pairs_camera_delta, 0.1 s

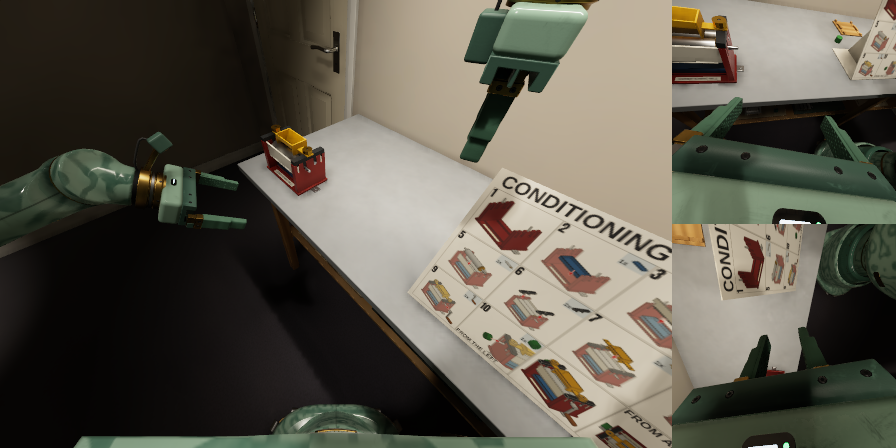R 171 -101 272, 1 65 76, -50 66 -56, 40. L -209 -44 464, 76 11 64, 39 71 -59, 110. Base. Head 0 50. Camera 485, 0 -64 -77

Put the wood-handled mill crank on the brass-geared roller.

R: position x=+2 y=+1 z=-2 rotation rx=+0.1 ry=-0.1 rz=+0.1 | L: position x=+2 y=+0 z=-2 rotation rx=+0.1 ry=-0.1 rz=+0.1 | base forward=-13 left=-16 turn_left=-0.6 | head pan=+0.0 tilt=-0.1
